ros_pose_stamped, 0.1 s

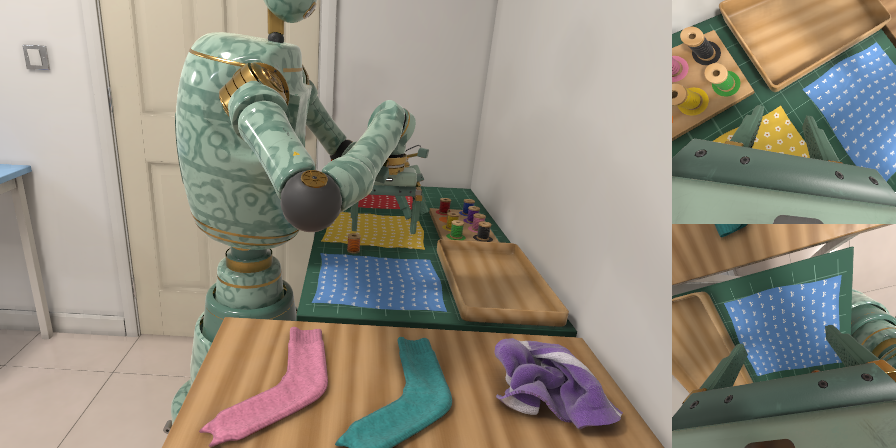R 341 -250 163, 1 0 -100, -100 0 -1, 110. L 444 35 100, 42 -40 -82, -70 -71 -1, 56. Base. Camera 270 -1186 521, -3 93 -36, 100 5 4
right_pose: {position: {x: 0.3406, y: -0.2503, z: 0.1632}, orientation: {x: -0.708, y: 0.706, z: -0.001, w: 0.003}}
right_gripper: {position: 0.1100}
left_pose: {position: {x: 0.4445, y: 0.0346, z: 0.0995}, orientation: {x: 0.882, y: -0.363, z: 0.281, w: 0.111}}
left_gripper: {position: 0.0558}
base: {forward: 0.0000, left: 0.0000, turn_left: 0.000}

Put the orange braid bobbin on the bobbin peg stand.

right_pose: {position: {x: 0.3406, y: -0.2502, z: 0.1632}, orientation: {x: -0.708, y: 0.706, z: -0.002, w: 0.003}}
left_pose: {position: {x: 0.4156, y: 0.0242, z: 0.0981}, orientation: {x: 0.853, y: -0.427, z: 0.268, w: 0.133}}
base: {forward: -0.0001, left: 0.0000, turn_left: 0.000}
